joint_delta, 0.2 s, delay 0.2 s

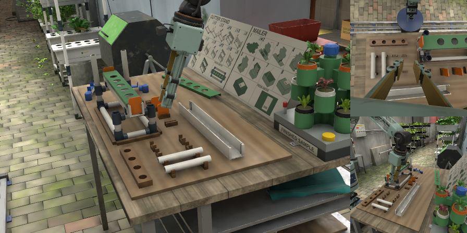R joints 10 49 75 1 76 1, 843 -131 174, -32 8 -94, 19 98 2, 38. Torso joints 153. Base. Camera 476 -1287 628, 29 87 -39, 93 -35 -7

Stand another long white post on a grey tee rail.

R520616318444669421500 B500500500
